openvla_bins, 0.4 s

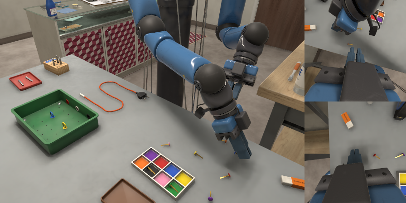R 245 137 616, 46 87 19, -58 46 -67, 2. L 228 4 696, -38 92 -3, -83 -32 45, 9. Camera 503, 1 -82 -57

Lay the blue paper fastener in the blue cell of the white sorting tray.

75 123 112 128 137 135 0 128 128 128 128 128 128 26
